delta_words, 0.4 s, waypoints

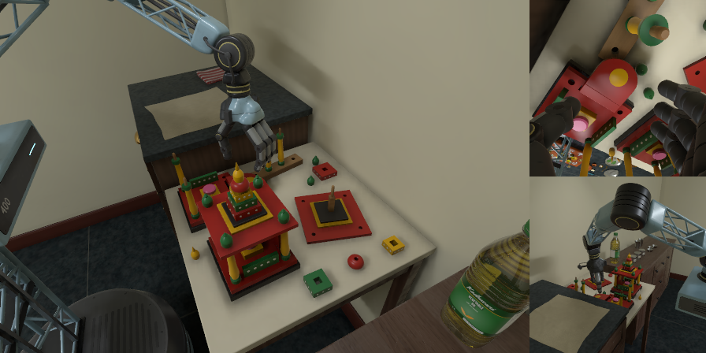R -92 476 679, -2 99 -16, 89 -6 -46, 95, tips 0 -60 176, 30 58 178, 0 58 178, -30 58 178. Base. Camera 1364, -4 63 77, 100 7 0

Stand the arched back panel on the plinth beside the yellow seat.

R right 1 down 34 near 1 tipaway 1 cw 28 tipleft 1 open 1t500500500i500500500m500500500r500500500 B500500500
